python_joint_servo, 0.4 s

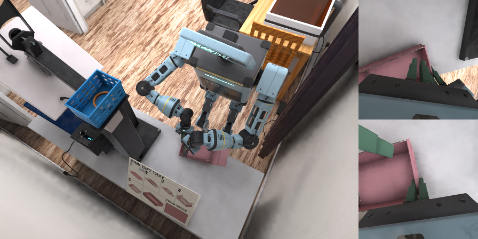R joints 81 35 -100 120 -154 77 84, 411 -95 790, 46 10 -88, 22 -98 1, 6. L joints 62 7 -54 93 -137 92 43, 470 -41 844, 10 -31 -95, -32 -91 26, 9. Torso joints 454. Base. Camera 882 226 2178, -38 -27 -88, -49 87 -6
right.servo_j([1.408, 0.603, -1.745, 2.099, -2.681, 1.336, 1.462])
right.gripper.move(0.006)
left.servo_j([1.089, 0.121, -0.940, 1.617, -2.392, 1.608, 0.746])
left.gripper.move(0.009)
torso.move(0.454)
base.move(0.000, 0.000, 0.000)

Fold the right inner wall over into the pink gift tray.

right.servo_j([1.406, 0.600, -1.746, 2.091, -2.677, 1.332, 1.460])
right.gripper.move(0.007)
left.servo_j([1.066, 0.027, -0.937, 1.492, -2.473, 1.530, 0.891])
left.gripper.move(0.000)
